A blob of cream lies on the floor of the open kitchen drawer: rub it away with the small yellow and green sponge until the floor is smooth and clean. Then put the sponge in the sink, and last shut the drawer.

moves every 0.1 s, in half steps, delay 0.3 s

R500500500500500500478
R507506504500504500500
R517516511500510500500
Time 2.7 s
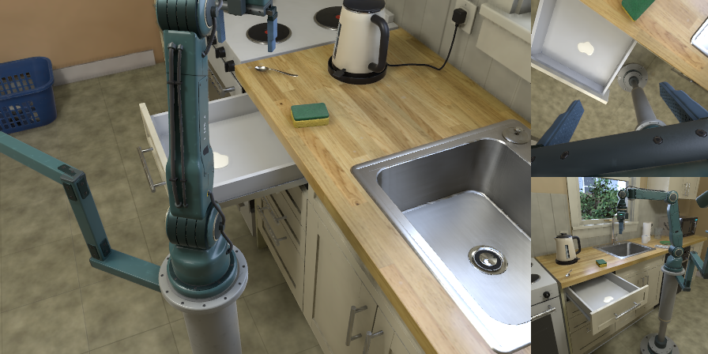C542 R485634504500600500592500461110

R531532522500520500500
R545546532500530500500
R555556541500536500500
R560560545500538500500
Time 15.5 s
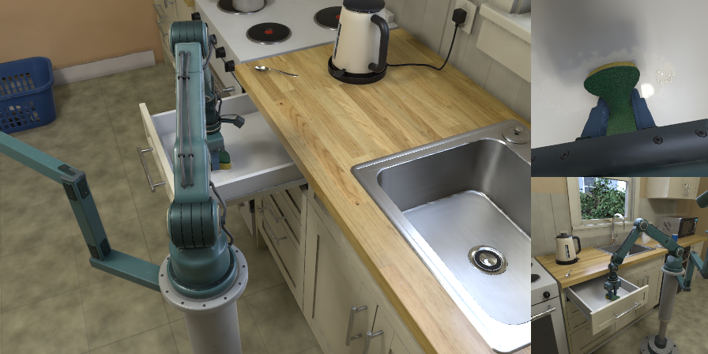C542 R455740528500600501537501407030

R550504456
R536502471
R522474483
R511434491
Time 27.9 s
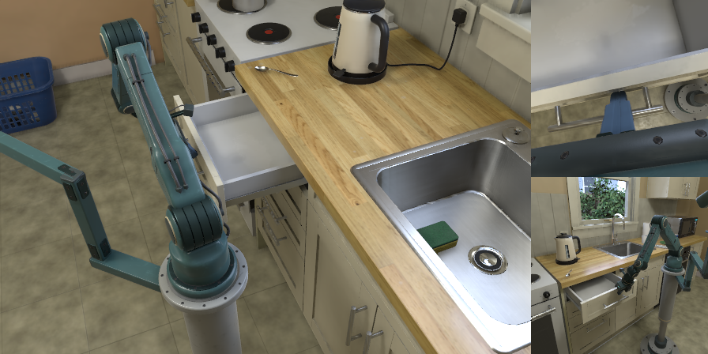C542 R446725522548585519537500407000

R602502543513500469500
R600502542513500469500
R600502542513500469500
R597500539512500468500
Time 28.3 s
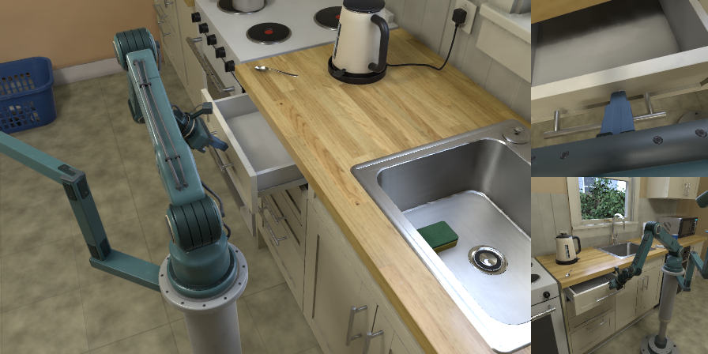C542 R467726531567570527537500407000

R593500538511500470500
R580500532509500476500
R564500525507500483500
R545502517505500491500
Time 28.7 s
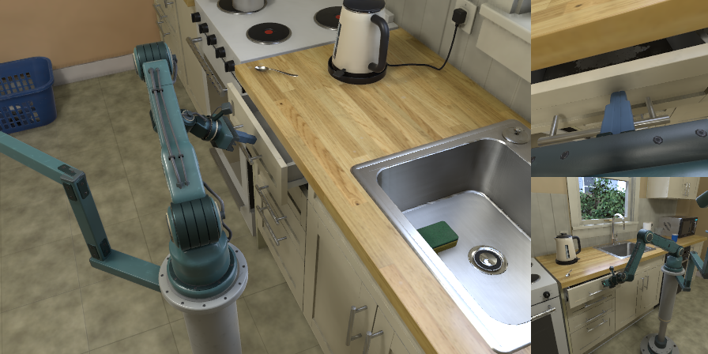C542 R487726539580551532537500407000

R531502513
R524500509
R519500508
R511500505
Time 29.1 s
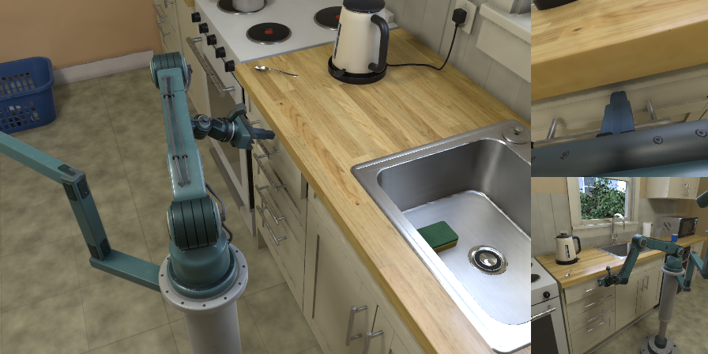C542 R499726544585540534537500407000

hold
hold
hold
R485496494500500500540
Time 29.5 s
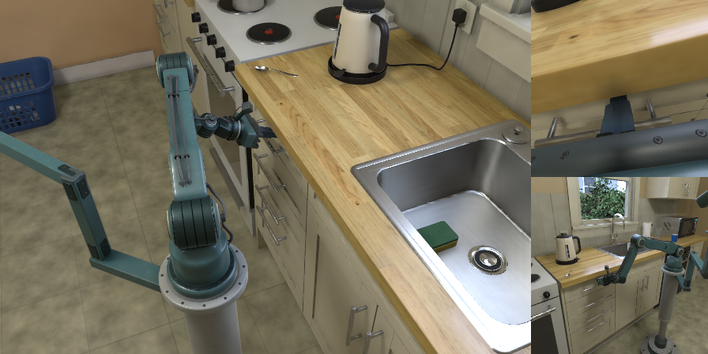C542 R503726545585540534537500407000

R467490486500500500540
R444482477500500500540
R429476471500500500540
R422474469500500500540
